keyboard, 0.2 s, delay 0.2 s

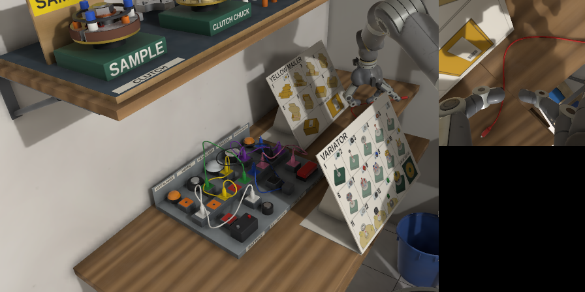R 499 808 1455, 6 99 15, 99 -8 13, 22, tips 0 -24 158, 30 125 157, 0 21 161, -30 124 157. Base. Camera 1739, -5 55 83, 100 8 0

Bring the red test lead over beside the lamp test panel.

> a6 f13 w18 k1 q9 j1
